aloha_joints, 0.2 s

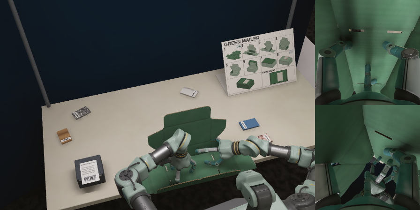R joints 53 53 -66 113 -128 36 81, 554 -121 53, 55 68 -48, -81 58 -12, 92, tips 0 -56 147, 40 29 147, -49 28 146. L joints 81 14 -85 88 -135 112 62, 507 19 17, -1 -1 -100, 90 43 -1, 80, tips 0 48 147, 42 -23 146, -42 -24 147. Torso joints 255. Base. Camera -369 395 1409, 67 -22 -70, -35 -94 -4
[1.417, 0.249, -1.487, 1.530, -2.355, 1.959, 1.075, 0.57, 0.000, 0.048, 0.147, 0.042, -0.023, 0.146, -0.042, -0.024, 0.147, 0.927, 0.929, -1.146, 1.977, -2.238, 0.633, 1.411, 0.64, 0.000, -0.056, 0.147, 0.040, 0.029, 0.147, -0.049, 0.028, 0.146, 0.255, 0.000, 0.000, 0.000]

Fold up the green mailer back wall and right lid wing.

[1.403, 0.245, -1.493, 1.521, -2.369, 1.942, 1.080, 0.60, 0.000, 0.048, 0.147, 0.040, -0.025, 0.147, -0.050, -0.026, 0.147, 0.900, 0.913, -1.147, 1.945, -2.232, 0.596, 1.411, 0.71, 0.000, -0.054, 0.147, 0.057, 0.031, 0.146, -0.049, 0.028, 0.146, 0.255, 0.000, 0.000, 0.000]
